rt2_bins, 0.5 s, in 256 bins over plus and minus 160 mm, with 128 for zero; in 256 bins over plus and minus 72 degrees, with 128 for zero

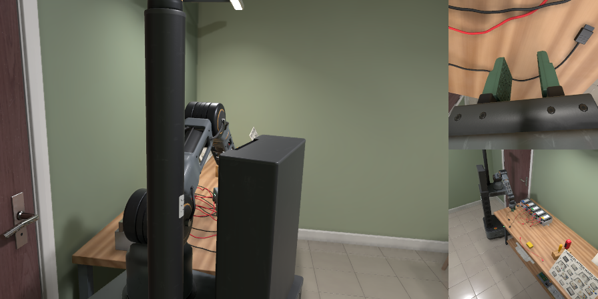R 138 -553 103, 12 -11 -99, -74 -67 -1, 37. Base. Camera -312 562 598, 38 -90 -20, -92 -39 3

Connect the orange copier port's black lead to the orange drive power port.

0 72 79 99 127 127 84 155 128 128 128
